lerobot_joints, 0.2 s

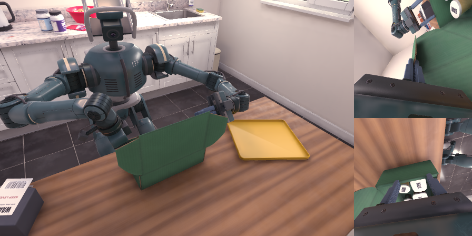R joints 100 38 -83 87 -73 91 -38, 503 -135 940, 1 27 -96, -100 0 -1, 70. L joints 76 39 -61 70 -19 59 -33, 583 96 1063, 8 -99 11, 73 -1 -69, 2. Torso joints 247. Base. Camera 1010 -261 1473, -67 42 -61, 51 86 3
{"right_j1.pos": 99.8, "right_j2.pos": 38.0, "right_j3.pos": -83.0, "right_j4.pos": 87.2, "right_j5.pos": -73.1, "right_j6.pos": 90.9, "right_j7.pos": -38.0, "right_grip.pos": 64, "left_j1.pos": 75.8, "left_j2.pos": 39.3, "left_j3.pos": -60.7, "left_j4.pos": 70.3, "left_j5.pos": -19.4, "left_j6.pos": 58.8, "left_j7.pos": -32.6, "left_grip.pos": 2, "t1.pos": 246.8, "forward.pos": 0.0, "left.pos": 0.0, "turn_left.pos": 0.0}

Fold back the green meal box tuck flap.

{"right_j1.pos": 99.4, "right_j2.pos": 38.1, "right_j3.pos": -83.3, "right_j4.pos": 87.7, "right_j5.pos": -73.6, "right_j6.pos": 90.4, "right_j7.pos": -38.1, "right_grip.pos": 64, "left_j1.pos": 76.4, "left_j2.pos": 40.0, "left_j3.pos": -61.8, "left_j4.pos": 71.4, "left_j5.pos": -19.0, "left_j6.pos": 57.6, "left_j7.pos": -28.0, "left_grip.pos": 4, "t1.pos": 246.3, "forward.pos": 0.3, "left.pos": 0.1, "turn_left.pos": 0.0}
